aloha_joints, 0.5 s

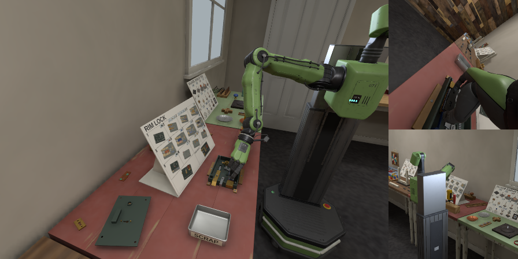R joints -56 119 104 -28 111, 482 -473 35, 6 -27 -96, 100 -1 6, 37, tips 16 11 124, 16 81 125, 7 45 62, -11 43 56. Torso joints 612. Base. Camera 1128 -439 550, -84 -29 -45, -34 94 3
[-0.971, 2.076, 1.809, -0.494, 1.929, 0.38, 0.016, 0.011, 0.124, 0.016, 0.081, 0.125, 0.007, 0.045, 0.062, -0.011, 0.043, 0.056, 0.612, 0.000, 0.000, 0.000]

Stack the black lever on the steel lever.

[-0.994, 2.107, 1.788, -0.483, 1.968, 0.22, 0.016, 0.020, 0.124, 0.016, 0.072, 0.125, 0.007, 0.044, 0.063, -0.011, 0.043, 0.056, 0.612, 0.000, 0.000, 0.000]
